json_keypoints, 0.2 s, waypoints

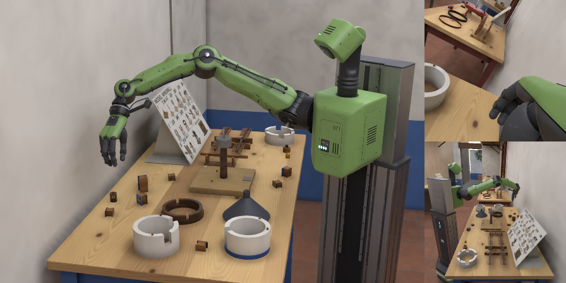R 569 -488 1000, 3 9 -100, 93 37 6, 41, tips 15 19 124, 23 75 125, 6 74 125, -10 40 66. Base. Camera 1548 857 1643, -68 -65 -34, -69 72 0
{"arm": {"points": [565.0, -498.7, 1119.2, 540.5, -499.3, 997.8, 597.1, -477.0, 1001.6], "thumb": [15.3, 18.7, 124.1], "index": [23.3, 74.8, 125.0], "middle": [6.2, 74.4, 124.9], "ring": [-9.9, 40.0, 65.9]}, "base": [0.0, 0.0, 0.000]}

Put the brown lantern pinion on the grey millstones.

{"arm": {"points": [565.1, -498.9, 1110.4, 540.6, -499.4, 989.0, 597.3, -477.0, 992.8], "thumb": [15.4, 18.5, 124.1], "index": [23.2, 74.9, 124.9], "middle": [6.2, 75.1, 124.5], "ring": [-9.9, 40.2, 65.1]}}
